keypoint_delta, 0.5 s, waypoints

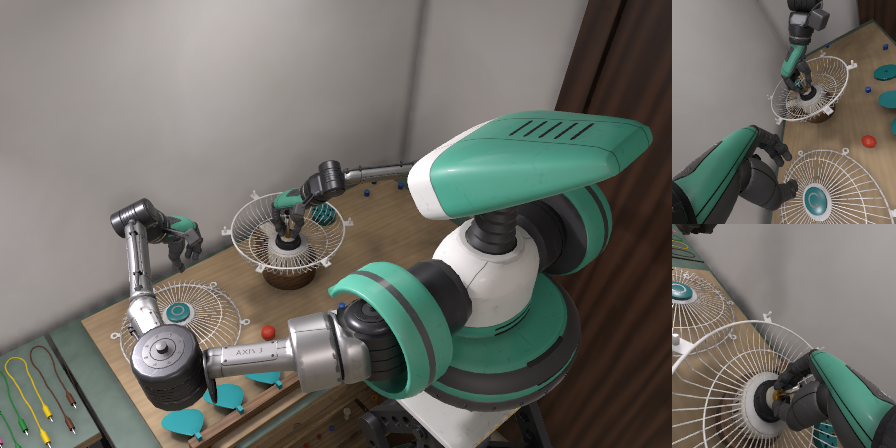R -79 1006 1095, -1 100 0, -86 -1 51, 11, tips 15 32 124, 24 58 126, 6 58 125, -10 43 56, -22 42 51. L -279 925 909, 0 100 -1, -35 -1 -94, 26, tips 15 -26 124, 24 -67 125, 6 -67 125, -10 -40 66, -21 -39 59. Base. Camera 1159, 2 67 75, 100 -4 0

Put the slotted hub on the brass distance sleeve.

R500500500528501484471500517t500482500i500520499m500520500r500498505l501498504 L500500500498500496501500504t500500500m500500500r500500500l500500499 B500500500
